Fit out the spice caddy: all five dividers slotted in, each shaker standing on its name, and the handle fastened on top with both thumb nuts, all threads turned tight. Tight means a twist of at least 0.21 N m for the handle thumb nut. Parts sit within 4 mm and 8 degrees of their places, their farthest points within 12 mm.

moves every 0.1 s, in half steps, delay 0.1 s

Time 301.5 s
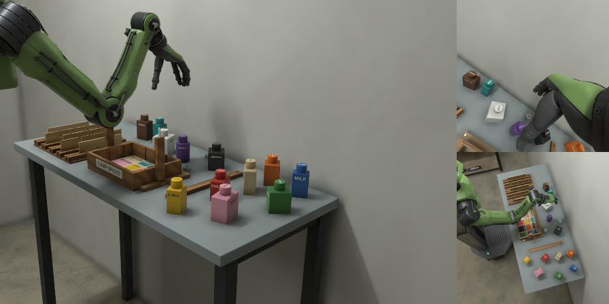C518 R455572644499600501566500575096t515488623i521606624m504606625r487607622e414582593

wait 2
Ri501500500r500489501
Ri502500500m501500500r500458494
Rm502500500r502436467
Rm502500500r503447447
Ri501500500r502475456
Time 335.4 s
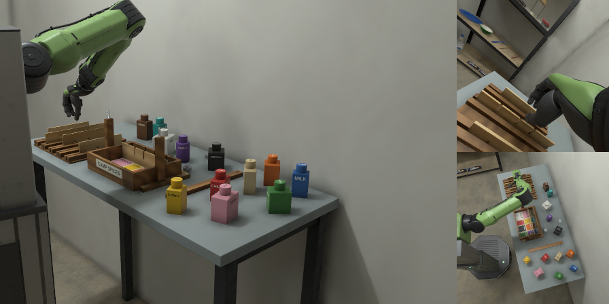C518 R367609678493597521427480566020t515530625i523564625m506564625r490540566e427519613

R497524501495502488500
hold
R500506500
hold
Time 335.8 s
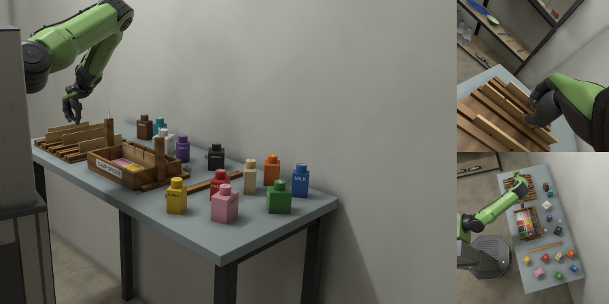C518 R366613679501599517425489566020t515530625i523564625m506564625r490540566e419516617

R500500500
hold
hold
hold
R499512502499504495500
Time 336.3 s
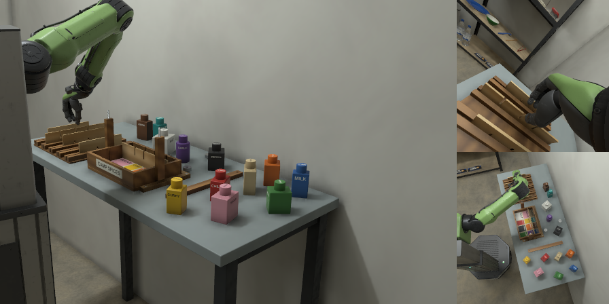C518 R367613679501599517426489566020t515530625i523564625m506564625r490540566e419516617

R499526502499506490500
R496536502495506488500
R496538502495506488500
R497534501496506491500
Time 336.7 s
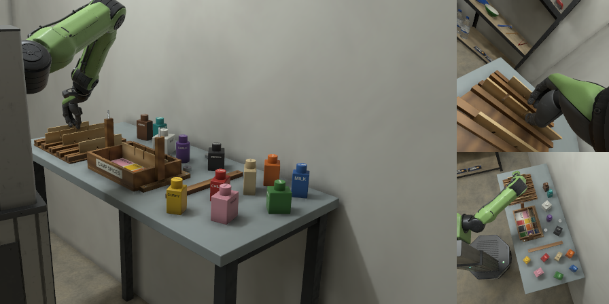C518 R367618679508599514428496569020t515530625i523564625m506564625r490540566e413516620

R498526499498504492500
R498514499
hold
R500500500
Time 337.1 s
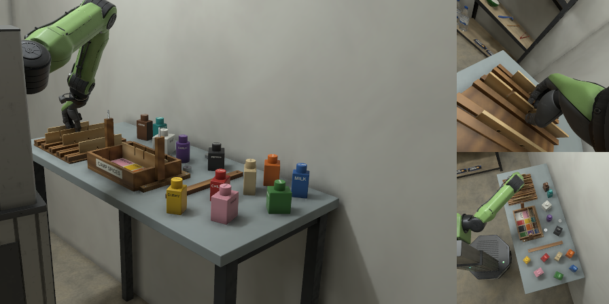C518 R366623679513598513429500571020t515530625i523564625m506564625r490540566e406517623

Rt500505500i500496500m500497500
Rt500506500i500495500m500496500
Rm500496500
Rt500505500i500495500m500496500
Rt500505500i500495500m500496500
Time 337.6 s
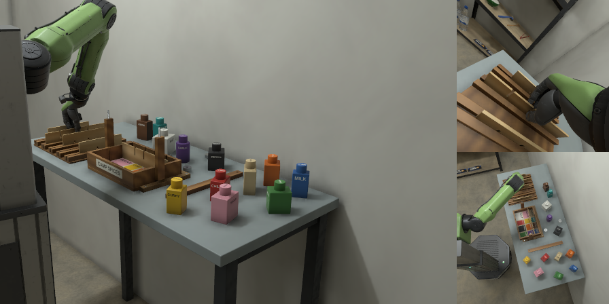C518 R367623679513598513429500571011t515535625i523560625m506561625r490540566e406517623

Rt500505500i500495500m500496500
Rt500505500i500495500m500496500
Ri500496500m500496500
Rt500501499i500500499m500495500
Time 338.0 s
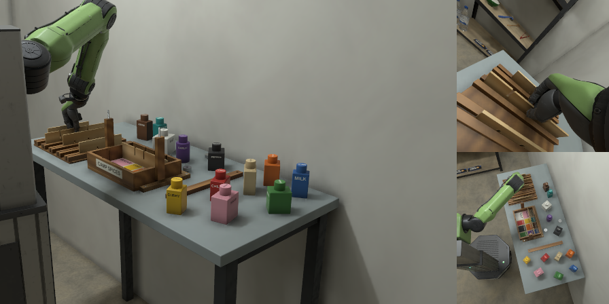C518 R367623679513598513429500571002t515539625i524556626m506556625r490540566e406517623

Rt501505498i499497498m500499499
Rt501512496i499494498m500498498r500500499
Rt502518494i499492498m500496497r500500497
Rt502518493i498491497m500494497
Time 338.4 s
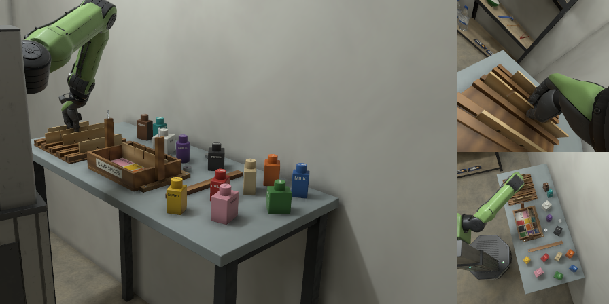C518 R367623679513598513429500571000t515539625i524554625m506555625r490540566e406517623

Rr500500497
Rm499493497r500500497
Rt501516494
Rr500501497
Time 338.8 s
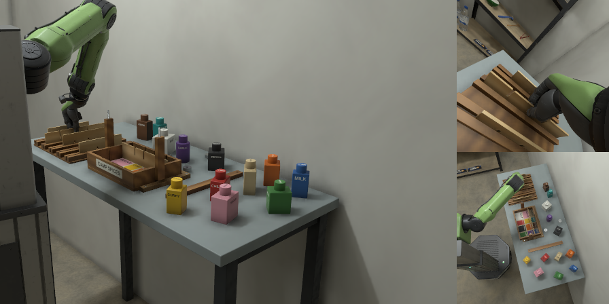C518 R367623679513598513429500571000t515541624i524554626m506555625r490540561e406517623

R500498500
R500486500502498504500r500501497
R501470498502496508500
R502460497505494512500
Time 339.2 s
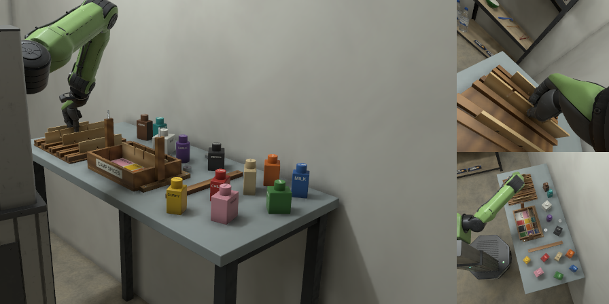C518 R366621679511598514429498570000t515541624i524554626m506555625r490541558e407517623

R504456498505492515500r500501498
R503460499504492514500
R502468501503494511500
R500482500
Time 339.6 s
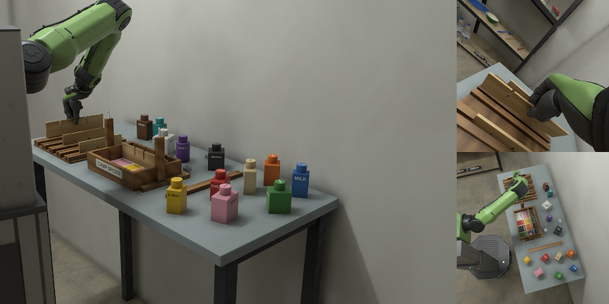C518 R367613679501599517426489566000t515541624i524554626m506555625r490542556e418516618

R498494499501500503500
hold
hold
hold
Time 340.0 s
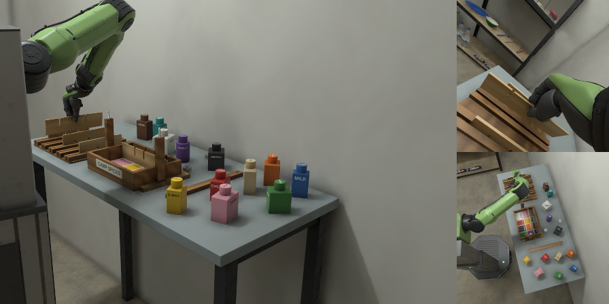C518 R366612679499598517426488566000t515541624i524554626m506555625r490542556e420517616

hold
R502488501502496504500
R501478498502492508500
R499466497503486511500
R496460495506478510500
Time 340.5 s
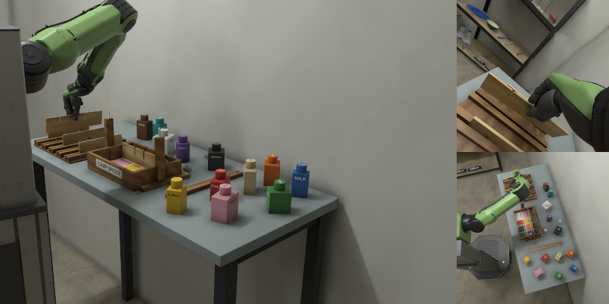C518 R366610679496598518424485564000t515541624i524554626m506555625r490542556e423517615

R491456492505470507500
R488456488504466505500
R486456487506462501500
R488456484507462500500
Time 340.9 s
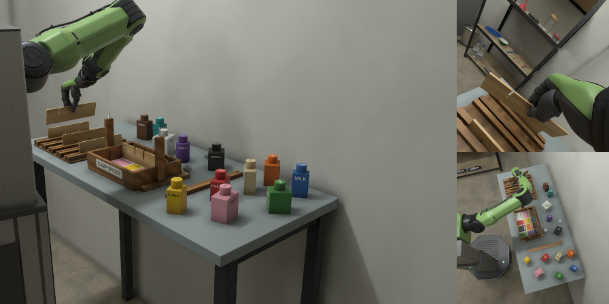C518 R365601678487597520415479548000t515541624i524554626m506555625r490542556e429518612

R489458482505462499500
R491458481504462498500
R492458479506462497500
R493458477506462497500
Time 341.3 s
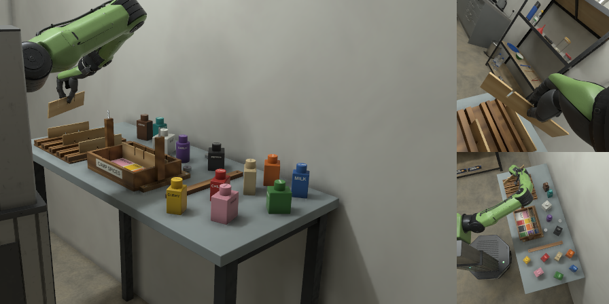C518 R362592674482596520405478522000t515541624i524554626m506555625r490542556e429515610

R494458475506462497500
R495458474506462497500
R493460473506462497500
R494460471506464497500
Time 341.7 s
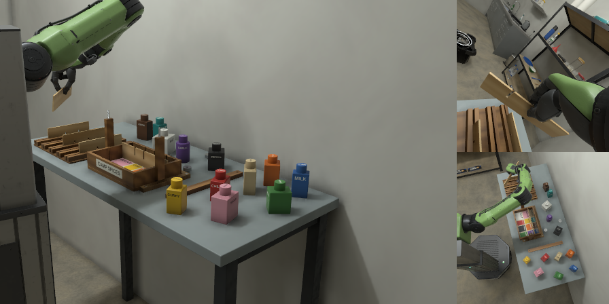C518 R361584670479596519402480494000t515541624i524554626m506555625r490542556e428511609

R495464474506466497500
R497470477505470499500
R498478483505478499500e493488496
R499484486503486499500
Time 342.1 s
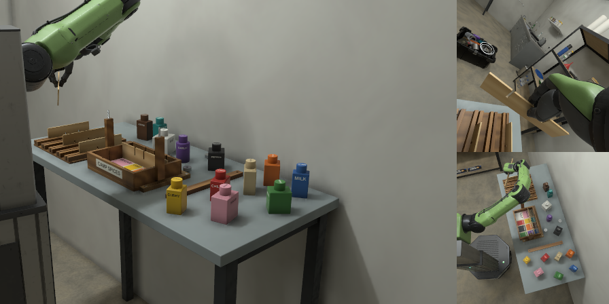C518 R360576664477595519406483470000t515541624i524554626m506555625r490542556e425507608

R500490493501492498500
hold
R500500500
Rm500493496r500501500
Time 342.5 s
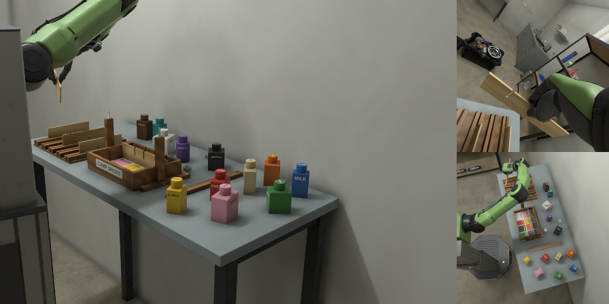C518 R359574663476595518408484463000t515541624i524554626m506555625r490542556e424505608

B500500499
B496500491
B490500477
B482501460
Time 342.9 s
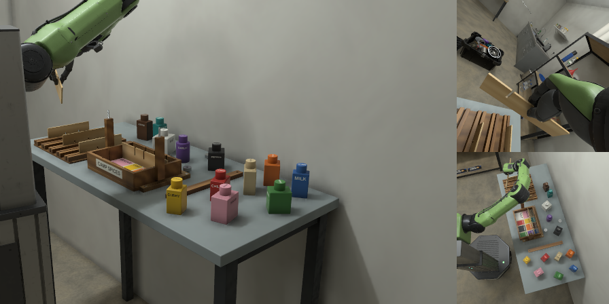C518 R362575662477596518408484465000t515541624i524554626m507555625r490543556e425505607

R507496495 B475501447
B470501438
B468502433
B467502429
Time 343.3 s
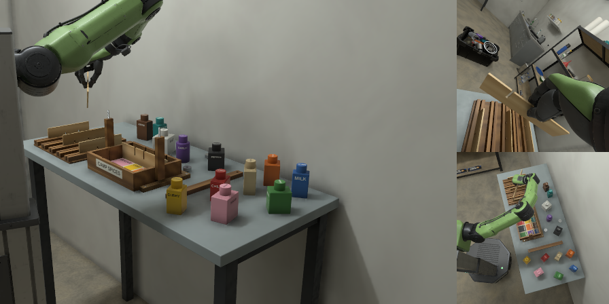C518 R393574650480595522403484480000t515541624i524554626m507555625r490543556e443505588

B469502432
B472501440
B478501450
B485501465
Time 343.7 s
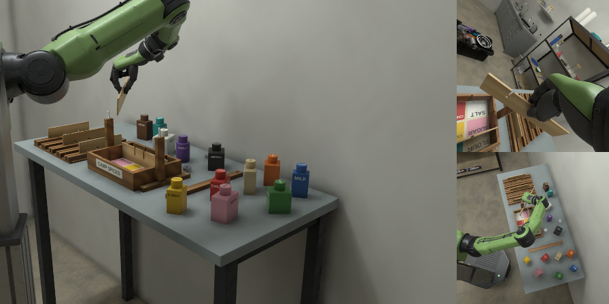C518 R424574629484595526401484498000t515541624i524554626m507555625r490543556e463505558

B493500481
hold
R495502504
hold
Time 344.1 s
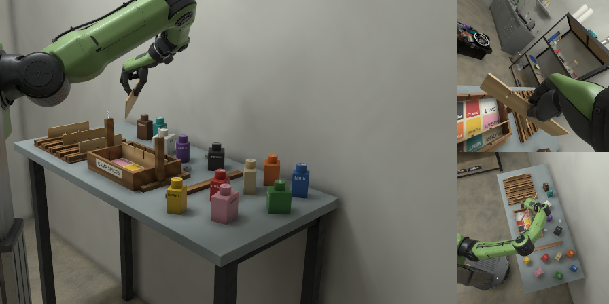C518 R431574623485595526401484503000t515541624i524554626m507555625r490543556e468505547

hold
B500500500
R500494500e500494500
R499482502e500482500
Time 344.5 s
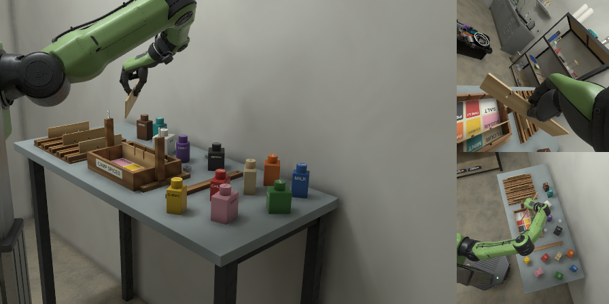C518 R431574623485595526401484503000t515541624i524554626m507555625r490543556e468505547

R499470502e500470500
R499470497e500470500
R499484497
hold
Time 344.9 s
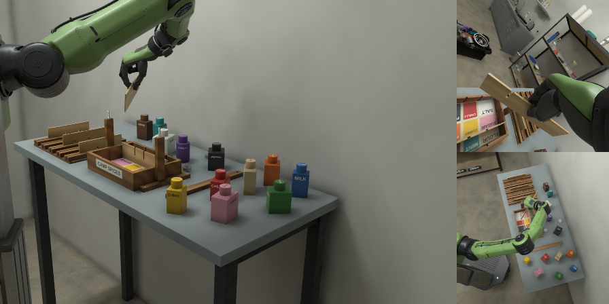C518 R430569623485595526401484503000t515541624i524554626m507555625r490543556e468500547

hold
hold
hold
R494498494501494498500
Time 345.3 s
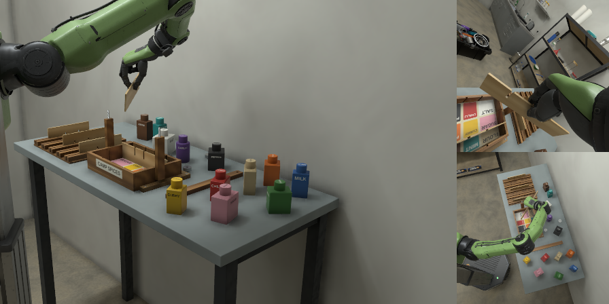C518 R430569624485595526401484503000t515541624i524554626m507555625r490543556e468500547

R490500489503488499500
R483504481504482498500
R477506475504476498500t503516494m499492496
R471508467505470496500
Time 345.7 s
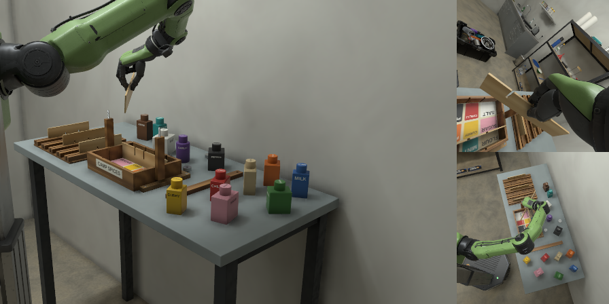C518 R428570621484595527401485493000t515541624i524554626m507555625r490543556e468499547

R468512463505464496500
R468518460505462496500
R470522460504462498500
R475530460502462497500
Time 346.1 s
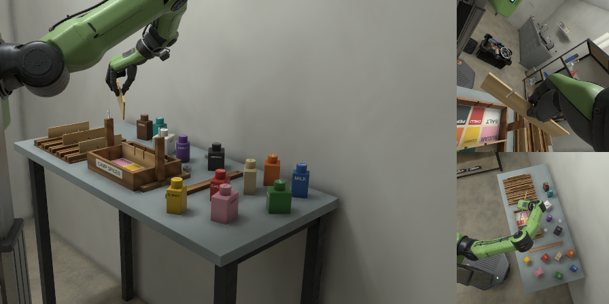C518 R421573613480595525406489468000t515541624i524554626m506555625r490543556e465497549

R479542460499462495500
R487560462494462494500
R496578463490464494500
R506590469488470493500
